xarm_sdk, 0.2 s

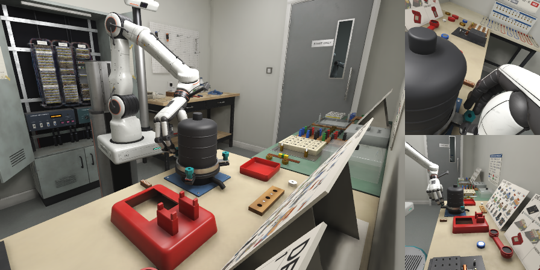R 489 37 92, 26 2 -96, 6 -100 0, 26, tips 22 43 176, 34 90 178, 9 90 177, -14 57 89, -30 56 80. Base. Camera 1123 -361 361, -74 61 -29, 63 77 1
arm.set_servo_cartesian([488.6, 36.9, 91.6, -179.9, -15.3, 3.5])
arm.set_gripper_position(164)
arm.move_thumb(22.2, 42.5, 176.3)
arm.move_index(33.8, 89.8, 177.9)
arm.move_middle(8.7, 90.3, 177.1)
arm.move_ring(-13.9, 57.2, 89.1)
arm.move_little(-30.3, 56.2, 80.1)
base.move(0.0, 0.0, 0.0)

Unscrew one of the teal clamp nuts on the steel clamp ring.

arm.set_servo_cartesian([490.6, 37.9, 89.4, -180.2, -14.7, -24.3])
arm.set_gripper_position(119)
arm.move_thumb(21.2, 46.5, 176.3)
arm.move_index(33.8, 85.3, 178.0)
arm.move_middle(8.7, 87.3, 178.0)
arm.move_ring(-13.9, 57.2, 94.1)
arm.move_little(-30.3, 55.2, 85.1)
